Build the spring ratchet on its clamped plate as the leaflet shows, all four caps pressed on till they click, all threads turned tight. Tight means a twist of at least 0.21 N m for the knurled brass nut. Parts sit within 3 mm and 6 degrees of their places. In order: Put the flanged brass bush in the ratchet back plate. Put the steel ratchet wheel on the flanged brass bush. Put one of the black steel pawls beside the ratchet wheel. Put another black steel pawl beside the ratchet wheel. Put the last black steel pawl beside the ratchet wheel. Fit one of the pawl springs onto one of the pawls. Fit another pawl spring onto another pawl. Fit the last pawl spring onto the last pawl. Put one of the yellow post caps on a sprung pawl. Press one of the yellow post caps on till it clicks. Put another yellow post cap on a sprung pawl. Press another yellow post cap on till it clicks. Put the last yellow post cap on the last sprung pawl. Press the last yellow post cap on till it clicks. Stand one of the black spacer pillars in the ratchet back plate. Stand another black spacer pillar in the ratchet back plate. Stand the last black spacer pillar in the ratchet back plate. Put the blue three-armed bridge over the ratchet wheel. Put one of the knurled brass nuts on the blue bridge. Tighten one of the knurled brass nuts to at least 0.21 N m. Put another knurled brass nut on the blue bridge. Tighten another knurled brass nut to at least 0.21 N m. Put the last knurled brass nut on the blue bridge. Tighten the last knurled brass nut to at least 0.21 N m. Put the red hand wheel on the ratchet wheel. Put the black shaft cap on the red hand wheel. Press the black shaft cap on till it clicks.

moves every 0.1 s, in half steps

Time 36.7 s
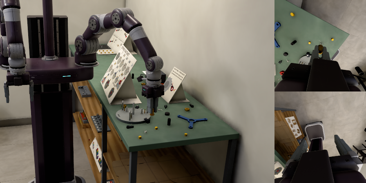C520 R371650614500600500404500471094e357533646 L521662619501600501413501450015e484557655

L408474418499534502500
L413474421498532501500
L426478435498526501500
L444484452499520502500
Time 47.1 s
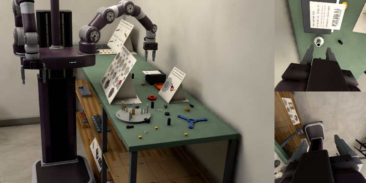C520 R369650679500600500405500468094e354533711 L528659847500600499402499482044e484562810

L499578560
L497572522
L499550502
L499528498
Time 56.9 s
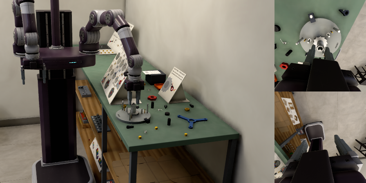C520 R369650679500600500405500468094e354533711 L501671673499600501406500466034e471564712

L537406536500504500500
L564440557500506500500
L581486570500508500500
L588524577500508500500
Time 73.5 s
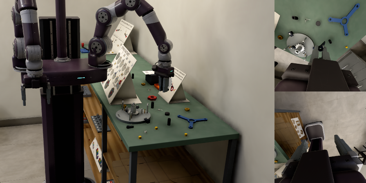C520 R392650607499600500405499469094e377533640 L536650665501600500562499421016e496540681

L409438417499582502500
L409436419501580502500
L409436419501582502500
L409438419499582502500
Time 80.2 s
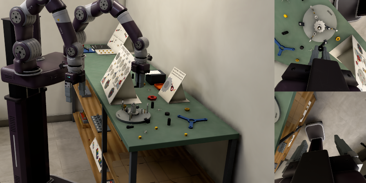C520 R432650629500600500456500410094e399533641 L508653685500600501430499571016e464549708

L523546466499592498500
L522564468499584498500
L519580472499572498500
L511580483499544498500
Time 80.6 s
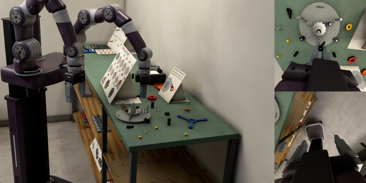C520 R432650629500600500456500410094e399533641 L513665678499600500484500599016e471561702

L503566494
L498544501499502498500
L497524504
L499508503
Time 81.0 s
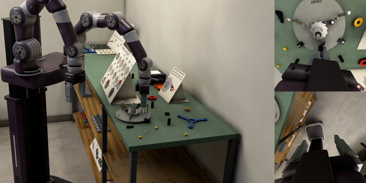C520 R432650629500600500456500410094e398533641 L514678677500600500498500600016e473568700

hold
hold
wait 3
L498496501
hold
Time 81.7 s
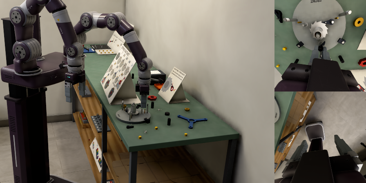C520 R432650629500600500456500410094e399533641 L514679677500600500497500600016e474568700

hold
hold
L497504499
L496508497500498500500
L497512499
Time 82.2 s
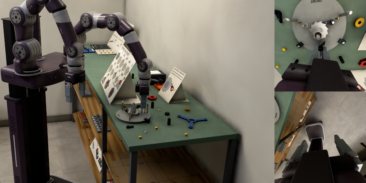C520 R432650629500600500456500410094e399533641 L514680677500600500497500600016e474569700

L498512501
L498516501
L498518501
L498520501
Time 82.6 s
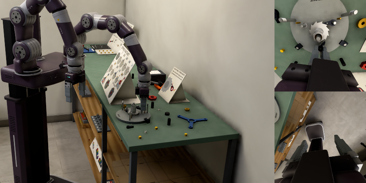C520 R432650629500600500456500410094e399533641 L514683677500600500496500600016e475572699

L498520501
L498516501500498500500
L498512501500496500500
L498506501500494500500
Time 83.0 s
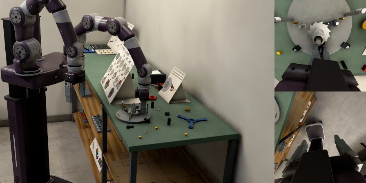C520 R432650629500600500456500410094e398533641 L514687677500600500496500600016e476575698

L498504501500494500500
hold
hold
R530512505500486500460 L498500501498500501510
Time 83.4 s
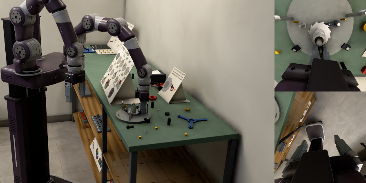C520 R432650629500600500456500410094e399533641 L514688677500600500492500600016e476575698

R563528508500472500460 L498494501498500501507
R592542512500458500460 L498464501
R609548515500450500500 L501428502
R618550517501446497500 L500396504500496500500
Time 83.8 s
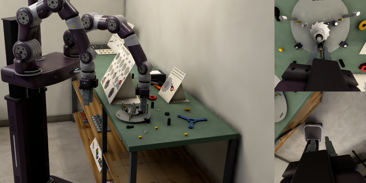C520 R450658631499600500482499402033e414542640 L514681677500600499492501600023e474570700

R618550517501446497500 L506382515500488500505
R618552517501446497500 L525402543500462500500
R619552516501446497500 L546438575501432502500
R621552515501446497500 L562478596501412502500
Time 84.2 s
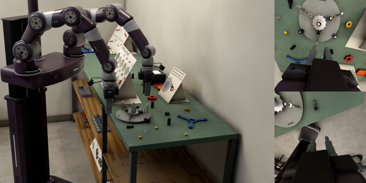C520 R474669634499600500520500402033e432558641 L519662685500600499467501594028e472558707

R617552515500448496500 L561508603501406502500
R588550512500460496500 L550522607501404502500
R554546508501474497500 L534522608500402500500
R522532504501488497500 L519518610502402499500
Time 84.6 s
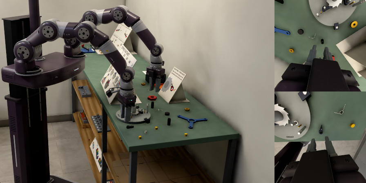C520 R492678637499600500546501411033e443574642 L530665703499600499420500560028e478561719

R504520500 L509520611502402499500
R499508498 L502520612502402499500
R499502498499500498500 L496522613500404500500
L491522611500404500500
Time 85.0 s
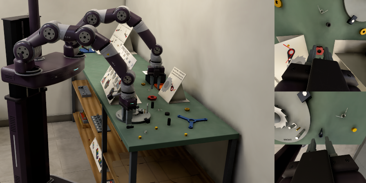C520 R494683637500600500548500413033e444577642 L531670729500600499401500486028e481563731

L484522612501402502500
L484520612503402501500
L483522613502404499500
L482522611502404499500
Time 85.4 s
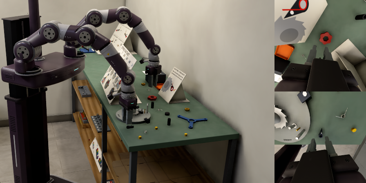C520 R494682637500600500549500413033e444577642 L529675752500600499433499426028e481566745

L482522611500404500500
L484520610501404502500
L483522606501410502500
L487526583502430499500
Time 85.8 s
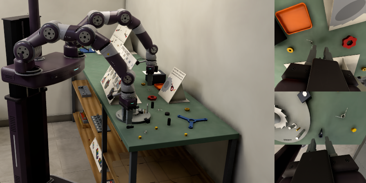C520 R494682637500600500548500413033e444577642 L526680774499600499494499400028e480571758

L490532555502452499500
L493528526502476499500
L497518508502492499500
L498508501
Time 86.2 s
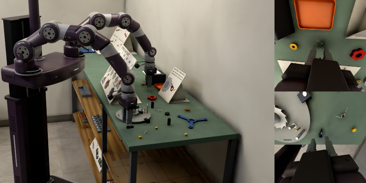C520 R494682637500600500548500413033e444577642 L525685782500600499516499401028e481576763

hold
L497498499
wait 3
R495498498 L496496497
hold
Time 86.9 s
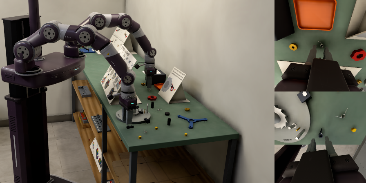C520 R494682637500600500548500413033e444577642 L525686782500600500516500401028e481577763

Re500504500 Le507498501
hold
hold
hold
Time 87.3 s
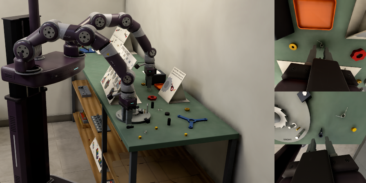C520 R494682637500600500548500413033e443577642 L524686782500600500516500401028e481576763

R501516497
R503534496
R501538497
R501528497 L499498498
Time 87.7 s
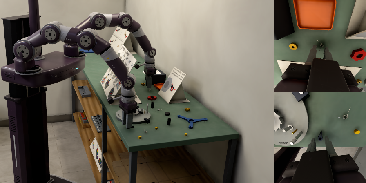C520 R494687637499600500548500413033e445582642 L524686782500600500516500401028e481576763

R497516499
R497504499501498497479
hold
hold
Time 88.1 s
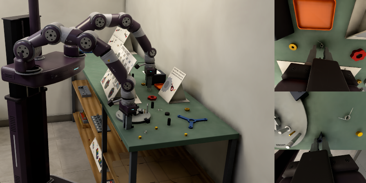C520 R494690637500600500549500413015e445584642 L525686782500600500516500401028e481576763

R497498499500500500495
R498492501
R498468501
R499438503500498500500
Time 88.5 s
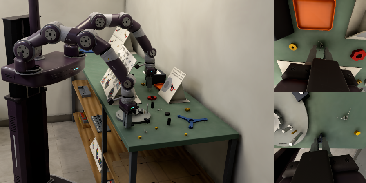C520 R495686637501600500549500413015e445582642 L525686782500600500516500401028e481576763

R499410516500490500500
R502398533500478500500
R505408561500458500500
R508432584501440502500
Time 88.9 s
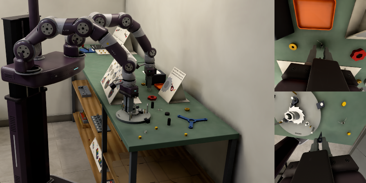C520 R496668646501600500567499426015e441568646 L524686782500600500516500401028e481576763

R512482591501434502500
R512526582500440500500
R506550551500462500500
R500550518502484499500
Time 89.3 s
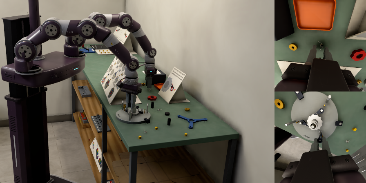C520 R498673660500600499588500453015e443572655 L525686782500600500516500401028e481576763

R496538502
R495522498
R497508499
hold
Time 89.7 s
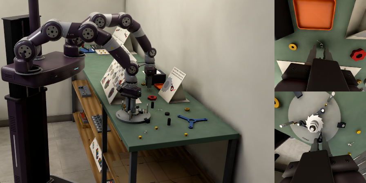C520 R498677660500600500588500453015e444575655 L525686782500600500516500401028e481576763

hold
hold
R497498499
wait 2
R499502498
R502506499
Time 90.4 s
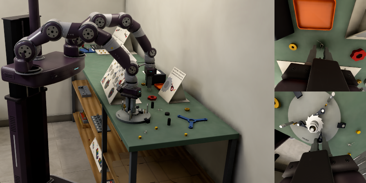C520 R498677660500600500588500453015e444576655 L525686782500600500516500401028e481576763

R501510497
R499512498
R497516499
R497518499
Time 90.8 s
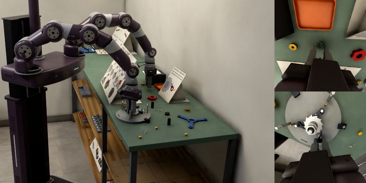C520 R498680660500600500588500453015e445579655 L525686782500600500516500401028e481576763

R497518499
R497520499
R497518499500498500500
R497512499499496498500
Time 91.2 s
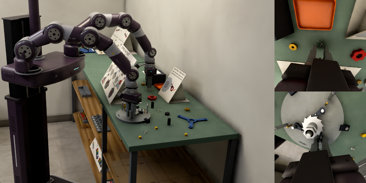C520 R498685660500600500589500454015e446582655 L525686782500600500516500401028e481576763

R497506499499494498500
R497502499500494500500
R497500499
R497500499500498500500
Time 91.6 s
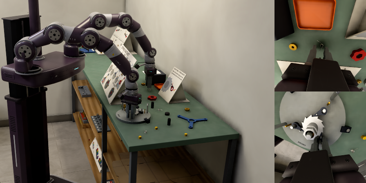C520 R498686660500600500590500457015e446583655 L525686782500600500516500401028e481576763

hold
hold
R497498499500500500510 L497512495
R497494499500500500507 L497524490500502500500
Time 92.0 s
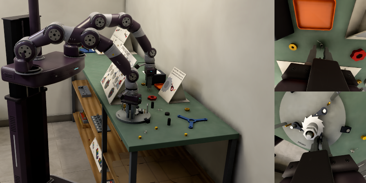C520 R498686660500600500590500457015e446583655 L525687781500600500516500401028e482577763

R497470499 L498526492
R497438499 L498520496
R494408497 L497510499502500499500
R485398488 L495502498502500499481
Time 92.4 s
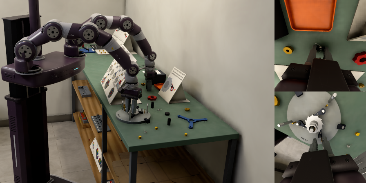C520 R499678660500600500590499457022e443574655 L525692780500600500515500401028e483580763

R461418460501496502500 L496496497
R433452433501494502500 L498490496500500500500
R418474417501494502500 L500466487499504503496
R411482413500494500500 L499438473500510504500
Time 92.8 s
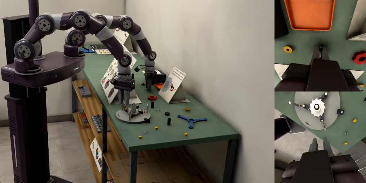C520 R487663648501600501592500460022e435559648 L525689779499600500514500401011e482579762

R411486413498494501500 L500418444499522507500
R416490418498494501500 L501410416499534512504
R435502437 L503408403500540513500
R457514457499496503500 L504408401501540515500
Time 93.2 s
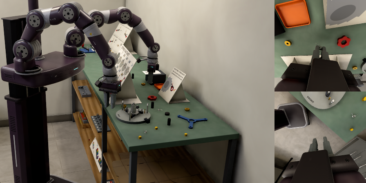C520 R472662632501600501593499464022e427552640 L526672765493600501493501400011e481566751

R478512480 L501412398500540513500
L493418393500540513500
L482432388501540511500
L472446382501540506500
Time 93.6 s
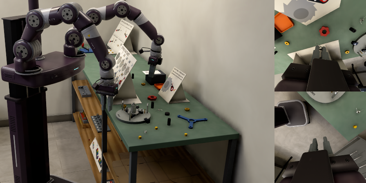C520 R470664630500600500594500465022e427552638 L526657746486599505469501405011e478556737

R496500497 L462464376499538503500
L454480373497534499500
L446496375496530497500
L440508378495528496500
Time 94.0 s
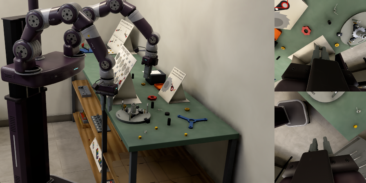C520 R469664630500600500594500465022e427552638 L518651721487599509446501416011e471549723

L434520383493526495500
L432526384492524493500
L431528385490524494500
L431530385490524494500
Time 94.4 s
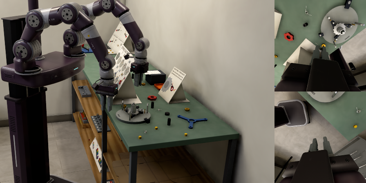C520 R469664630500600500594500465022e427552638 L504656694494600507430501429011e464547710

L431530385490522494500
R498498501 L433530390490522494500
L443526408491518496500
L455518431492514497500
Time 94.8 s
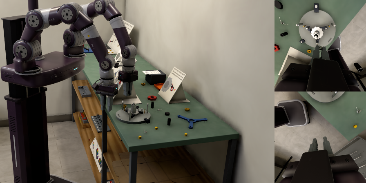C520 R469664629500600500594500465022e427552638 L491662673499600503420501440011e458549698

L475510461495508498500
hold
hold
hold
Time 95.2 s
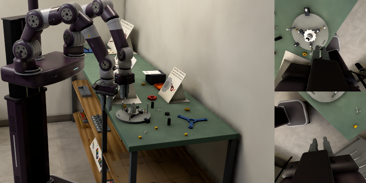C520 R469664630500600500594500465022e427552638 L488664668500600500418500443011e456550696

hold
hold
hold
L499500503
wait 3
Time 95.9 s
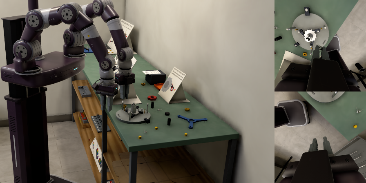C520 R469664630500600500594500465022e427552638 L488664668500600500418500443011e457550696

B501499503
B504495511
L498498501 B508490522
B513484534
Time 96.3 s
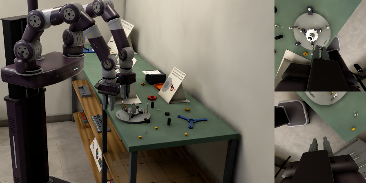C520 R473664631500600500595500469022e429552637 L490664670500600500420500440011e457550696

B517479545
B522475556
B525471564
B528468571
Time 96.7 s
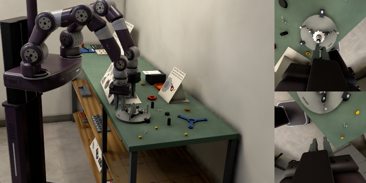C520 R487664633500600500599500485022e441552633 L498664674500600500431500427011e460550695

B530466577
B532465580
B532464581
B532464582
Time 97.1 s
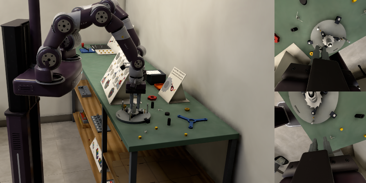C520 R505664640500600500600500508022e461552630 L506664683500600500450500413011e465550695

B531465580
B529467575
B527470569
B524473562
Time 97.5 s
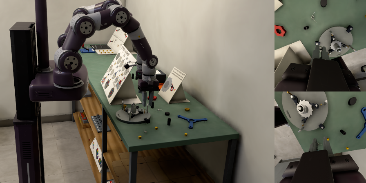C520 R520664651500600500596500529022e479552632 L512664693500600500469500405011e469550696

B521476553
B516480543
B512486532
B507491520
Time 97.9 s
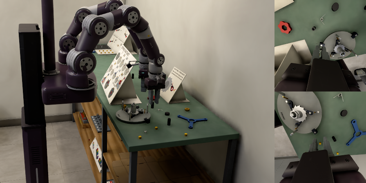C520 R527664658500600500592500540022e489552635 L514664699499600500480500402011e471550697

hold
hold
hold
hold
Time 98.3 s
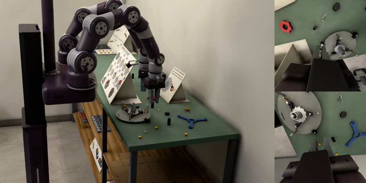C520 R527664659500600500592500540022e491552635 L514664700500600500481500402011e472550697

hold
hold
hold
hold
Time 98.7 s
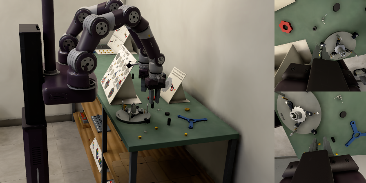C520 R527664659500600500592500540022e491552635 L514664700500600500481500402011e472550698

R495500494500500500505
R489510474500498500500
R481524446501496498500
R470536418501494498500
